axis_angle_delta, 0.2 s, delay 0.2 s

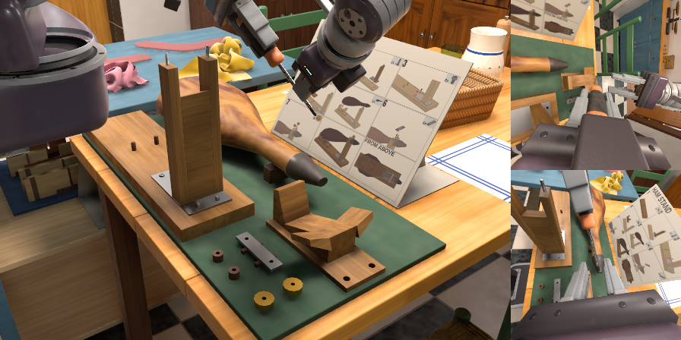R 450 -139 1046, 25 70 -67, 94 -2 33, 30. L 436 -33 1086, 28 -66 -70, -24 -75 61, 30. Base. Camera -29 -690 1310, 49 72 -50, 82 -57 -1

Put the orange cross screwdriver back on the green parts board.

right position: 0.9 2.2 -2.1; gripper: 2.0
left position: 0.0 0.0 0.0; rotation: -0.27 -0.53 -0.80 0.1; gripper: 0.0
base: 0.0 0.0 0.0
